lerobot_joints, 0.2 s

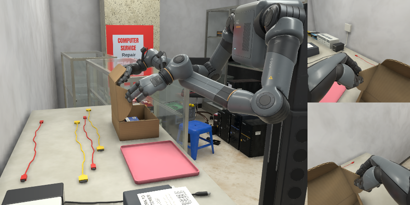R joints 12 29 -22 108 13 -50 87, 651 -156 186, 40 66 -64, 85 -52 0, 0, tips 17 38 123, 24 53 125, 6 52 123, -13 42 57. L joints 12 32 -43 117 -24 -78 132, 578 132 184, 67 -37 -65, -49 -87 0, 0, tips 17 -39 123, 24 -54 125, 6 -52 124, -13 -42 57. Torso joints 760. Base. Camera 528 1137 419, -3 -97 -25, -100 4 0
{"right_j1.pos": 12.3, "right_j2.pos": 29.5, "right_j3.pos": -22.0, "right_j4.pos": 108.1, "right_j5.pos": 12.6, "right_j6.pos": -49.6, "right_j7.pos": 86.8, "right_grip.pos": 0, "right_thumb_x.pos": 16.8, "right_thumb_y.pos": 38.4, "right_thumb_z.pos": 123.1, "right_index_x.pos": 24.1, "right_index_y.pos": 53.4, "right_index_z.pos": 124.5, "right_middle_x.pos": 5.6, "right_middle_y.pos": 51.6, "right_middle_z.pos": 123.3, "right_ring_x.pos": -13.5, "right_ring_y.pos": 42.1, "right_ring_z.pos": 56.7, "left_j1.pos": 11.8, "left_j2.pos": 31.6, "left_j3.pos": -42.9, "left_j4.pos": 117.1, "left_j5.pos": -23.6, "left_j6.pos": -78.5, "left_j7.pos": 132.4, "left_grip.pos": 0, "left_thumb_x.pos": 16.7, "left_thumb_y.pos": -39.1, "left_thumb_z.pos": 122.8, "left_index_x.pos": 24.1, "left_index_y.pos": -53.7, "left_index_z.pos": 124.6, "left_middle_x.pos": 5.6, "left_middle_y.pos": -52.5, "left_middle_z.pos": 123.6, "left_ring_x.pos": -13.5, "left_ring_y.pos": -41.9, "left_ring_z.pos": 56.8, "t1.pos": 760.1, "forward.pos": 0.0, "left.pos": 0.0, "turn_left.pos": 0.0}

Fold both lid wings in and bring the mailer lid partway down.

{"right_j1.pos": 10.2, "right_j2.pos": 24.1, "right_j3.pos": -22.9, "right_j4.pos": 109.4, "right_j5.pos": 1.3, "right_j6.pos": -53.4, "right_j7.pos": 92.9, "right_grip.pos": 1, "right_thumb_x.pos": 19.4, "right_thumb_y.pos": 55.7, "right_thumb_z.pos": 116.0, "right_index_x.pos": 23.0, "right_index_y.pos": 42.8, "right_index_z.pos": 120.2, "right_middle_x.pos": 5.6, "right_middle_y.pos": 43.9, "right_middle_z.pos": 120.3, "right_ring_x.pos": -13.5, "right_ring_y.pos": 42.9, "right_ring_z.pos": 55.9, "left_j1.pos": 13.6, "left_j2.pos": 26.1, "left_j3.pos": -45.4, "left_j4.pos": 114.0, "left_j5.pos": -28.5, "left_j6.pos": -85.6, "left_j7.pos": 135.5, "left_grip.pos": 0, "left_thumb_x.pos": 18.9, "left_thumb_y.pos": -56.0, "left_thumb_z.pos": 115.7, "left_index_x.pos": 23.1, "left_index_y.pos": -44.3, "left_index_z.pos": 120.9, "left_middle_x.pos": 5.6, "left_middle_y.pos": -43.6, "left_middle_z.pos": 119.2, "left_ring_x.pos": -13.2, "left_ring_y.pos": -41.1, "left_ring_z.pos": 57.2, "t1.pos": 759.7, "forward.pos": 0.0, "left.pos": 0.0, "turn_left.pos": 0.0}
